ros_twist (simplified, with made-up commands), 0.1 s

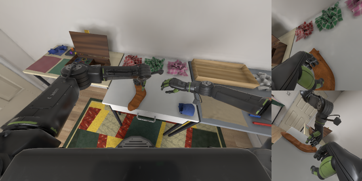R 452 -203 852, 22 45 -87, 39 77 50, 24, tips 15 27 124, 21 66 125, 4 66 125, -13 67 122, -27 68 110. L 498 -46 831, -17 -4 -98, -96 -21 18, 46, tips 15 -18 124, 21 -78 125, 4 -79 125, -13 -76 122, -27 -77 109. Base. Head 0 55. Camera 95 -3 1362, 57 0 -82, 0 -100 0

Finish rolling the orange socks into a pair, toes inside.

right_twist: {linear: {x: 0.000, y: 0.000, z: 0.000}, angular: {x: 0.00, y: 0.00, z: 0.00}}
right_gripper: {position: 0.024}
right_thumb: {thumb_x: 0.000, thumb_y: 0.000, thumb_z: 0.000}
right_index: {index_x: 0.000, index_y: 0.000, index_z: 0.000}
right_middle: {middle_x: 0.000, middle_y: 0.000, middle_z: 0.000}
right_ring: {ring_x: 0.000, ring_y: 0.000, ring_z: 0.000}
right_little: {little_x: 0.000, little_y: 0.000, little_z: 0.000}
left_twist: {linear: {x: -0.123, y: 0.027, z: 0.024}, angular: {x: 0.00, y: -0.20, z: -0.56}}
left_gripper: {position: 0.040}
left_thumb: {thumb_x: 0.000, thumb_y: 0.000, thumb_z: 0.000}
left_index: {index_x: 0.000, index_y: 0.011, index_z: 0.000}
left_middle: {middle_x: 0.000, middle_y: 0.000, middle_z: 0.000}
left_ring: {ring_x: 0.000, ring_y: 0.000, ring_z: 0.000}
left_little: {little_x: 0.000, little_y: 0.000, little_z: 0.000}
cmd_vel: {linear: {x: 0.000, y: 0.000}, angular: {z: 0.00}}
head: {pan: 0.00, tilt: 0.00}
